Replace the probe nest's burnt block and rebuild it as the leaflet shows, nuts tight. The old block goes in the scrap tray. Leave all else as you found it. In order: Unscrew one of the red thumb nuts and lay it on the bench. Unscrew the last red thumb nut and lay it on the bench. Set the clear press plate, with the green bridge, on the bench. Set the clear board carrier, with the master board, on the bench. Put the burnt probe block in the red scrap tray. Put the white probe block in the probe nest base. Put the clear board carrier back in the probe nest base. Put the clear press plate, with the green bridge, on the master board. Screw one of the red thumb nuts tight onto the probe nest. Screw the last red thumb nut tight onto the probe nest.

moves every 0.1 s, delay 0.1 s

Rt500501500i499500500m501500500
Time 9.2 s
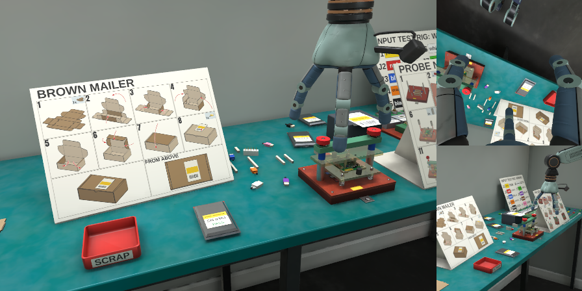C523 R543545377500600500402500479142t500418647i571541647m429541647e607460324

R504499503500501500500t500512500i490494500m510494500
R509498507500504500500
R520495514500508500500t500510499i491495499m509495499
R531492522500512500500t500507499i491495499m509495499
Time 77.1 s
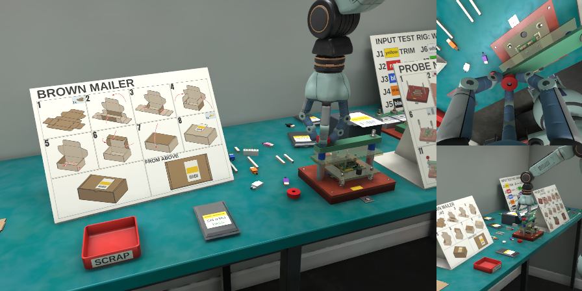C523 R553572428500600500569500428026t500479647i518511647m482510647e588464362

R500500499500452500500t500507497i491494496m508496496
R500500500500443500500t500511495i486491493m513494493
R500500501500441500500t500514494i482488490m517493491
R500500500500441500500
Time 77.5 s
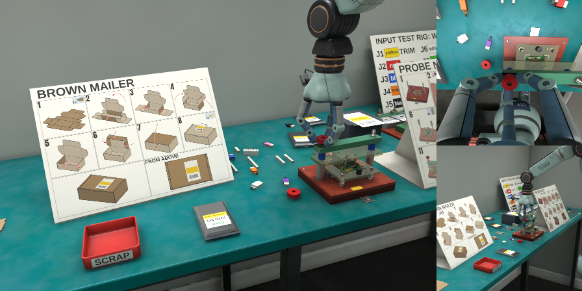C523 R553572427500600500599500490023t500480646i517511647m483508646e588464362

R500499500501441500500i484487491
R500499500500441500500t500512495
R499499500500440500500m517494492
R499499501500440500500
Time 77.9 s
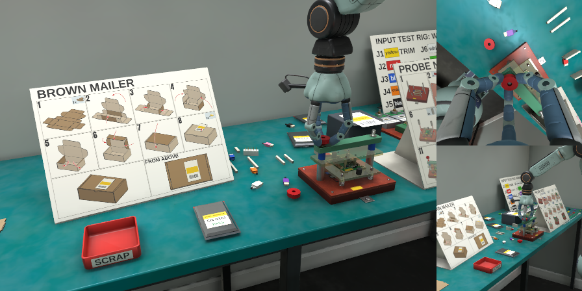C523 R553572427500600500571500571022t500481646i517511647m483508646e588464362

R499499500500441500500
R499500500500440500500
R499500500500440500500i485486490m518495491
R499499500500441500500
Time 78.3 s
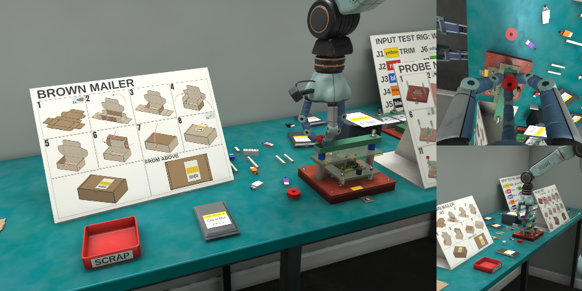C523 R553572427500600500489500599022t500481646i516511647m483508646e588464362

R499499500499441500500
R499499500499441500500
R499500499500440500500
R499499499500440500500
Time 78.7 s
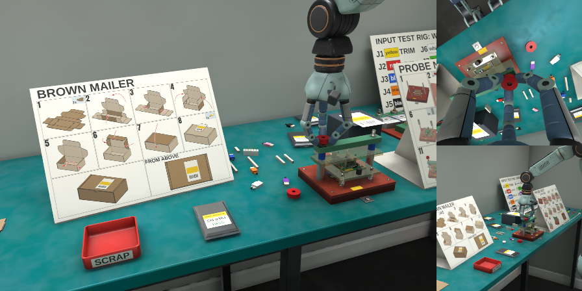C523 R553572428500600500416500555022t500481646i517510647m483509646e588464362

R499499499500440500500
R499500499500441500500
R500499499500441500500
R500499499500441500500
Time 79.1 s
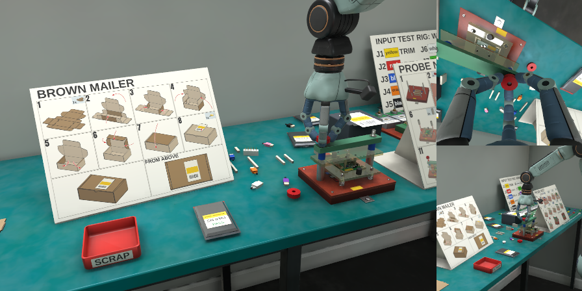C523 R553572428500600500405500470022t500481646i517510647m483509646e588464362

R500500499500440500500i485487491m518496492
R500499499500441500500
R500499499500441500500
R501500499500441500500
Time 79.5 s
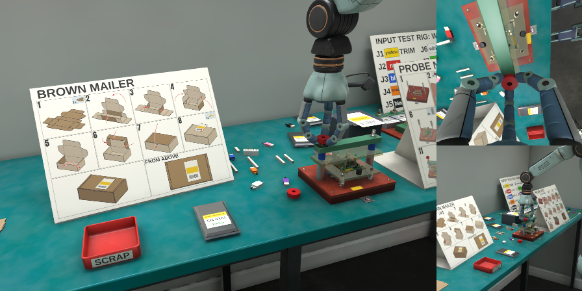C523 R553572428500600500464500407023t500481646i518510647m484509646e588464362

R501499499500445500500
R501499499500466500500
R501500500500487500500
hold
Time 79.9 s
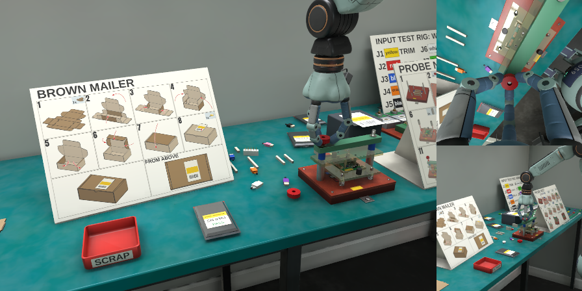C523 R553572427500600500527500404023t500481646i518510647m484509646e588464362

hold
R501499500500502500500t500509495i487490493m513496494
Rt500503499i496497498m504499498
R501500500500504500500t500499500i501501500m499501500
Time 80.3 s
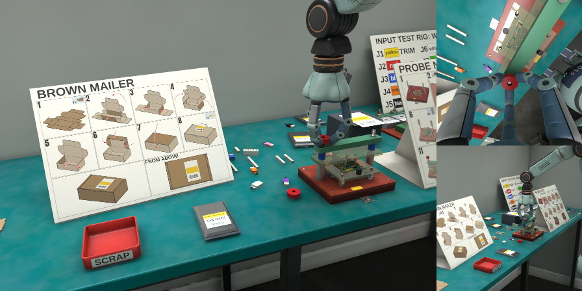C523 R553572427500600500526500404023t500480646i518510647m484509646e588464362

R501500500500509501500t500497500i503502500m497502500
R501500500500528500500t500495500i504502500m496502500
R501500500500548500500
R500500500500557500500t500498500m498501500
